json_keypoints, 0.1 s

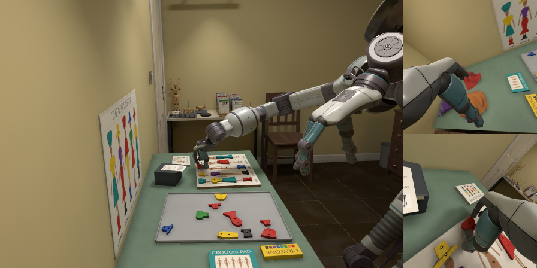R 779 -519 27, 1 -3 -100, 48 -87 3, 24, tips 24 28 133, 25 89 135, 9 55 79. L 498 416 403, 2 1 -100, -94 -35 -3, 119, tips 22 14 152, 30 -130 154, 6 -130 154. Base. Camera 783 1053 645, -1 -96 -26, -100 1 -2
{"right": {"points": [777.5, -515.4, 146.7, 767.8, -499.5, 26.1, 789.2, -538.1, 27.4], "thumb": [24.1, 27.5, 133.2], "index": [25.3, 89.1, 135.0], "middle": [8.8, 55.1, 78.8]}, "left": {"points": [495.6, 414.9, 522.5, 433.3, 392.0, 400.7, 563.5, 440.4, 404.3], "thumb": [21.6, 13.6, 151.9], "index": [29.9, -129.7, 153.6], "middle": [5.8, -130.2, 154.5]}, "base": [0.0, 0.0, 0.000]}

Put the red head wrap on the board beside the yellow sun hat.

{"right": {"points": [777.6, -515.5, 142.7, 771.6, -506.5, 22.4, 785.5, -531.6, 23.2], "thumb": [24.6, 32.8, 132.1], "index": [25.7, 84.2, 133.2], "middle": [8.8, 55.1, 78.7]}, "left": {"points": [495.5, 414.8, 522.5, 433.3, 391.9, 400.7, 563.5, 440.2, 404.3]}, "base": [-0.1, 0.0, 0.000]}
